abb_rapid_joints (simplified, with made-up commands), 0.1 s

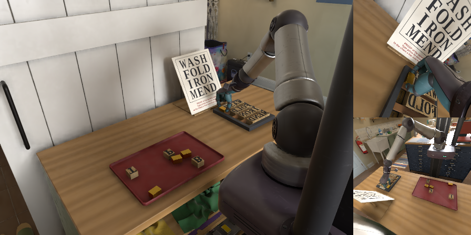R joints 49 64 14 69 38 21 -78, 614 -368 36, 4 -3 -100, 100 -2 4, 19, tips 14 23 124, 15 69 125, 7 45 62, -10 43 56, -22 42 51. Torso joints 747. Base. Camera -162 501 636, 70 -52 -49, -62 -79 -3
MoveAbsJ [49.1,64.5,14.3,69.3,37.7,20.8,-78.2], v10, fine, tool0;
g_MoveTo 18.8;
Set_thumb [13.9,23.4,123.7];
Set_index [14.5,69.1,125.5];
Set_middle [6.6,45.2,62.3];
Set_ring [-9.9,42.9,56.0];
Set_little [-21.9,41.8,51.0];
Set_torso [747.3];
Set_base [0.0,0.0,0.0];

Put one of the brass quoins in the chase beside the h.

MoveAbsJ [47.6,64.8,12.4,68.1,37.2,22.0,-76.4], v80, fine, tool0;
g_MoveTo 17.2;
Set_thumb [13.9,22.4,123.7];
Set_index [14.5,70.1,125.5];
Set_middle [6.6,44.4,63.0];
Set_ring [-10.1,42.3,55.8];
Set_little [-21.5,41.8,50.9];
Set_base [-0.1,-0.2,0.0];
